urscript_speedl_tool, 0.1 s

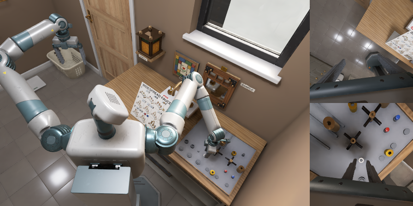R 381 1220 546, 0 100 0, -21 0 -98, 38. L -491 765 942, 0 100 0, 100 0 -2, 128. Base. Camera 1279, 2 78 63, 100 -2 0

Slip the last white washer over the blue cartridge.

speedl(in_tool([0.000, 0.002, 0.029, 0.00, 0.00, 0.00]), a=5) # right
rq_move(179) # right
speedl(in_tool([0.000, 0.000, 0.000, 0.00, 0.00, 0.00]), a=5) # left
rq_move(0) # left
set_base([0.000, 0.000, 0.00])
